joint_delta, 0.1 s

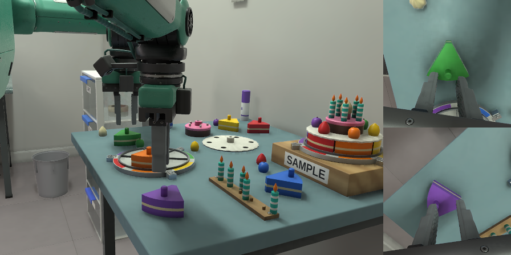R joints 114 75 -123 136 -93 79 -98, 388 -334 78, 0 0 -100, 39 92 0, 26. L joints 90 24 -98 125 86 -84 4, 397 31 65, 0 1 -100, 99 -12 0, 26. Torso joints 560. Camera 248 -854 260, 33 91 -23, 94 -34 3

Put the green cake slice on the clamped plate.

R492534495490482507512500 L500501500499500501498500
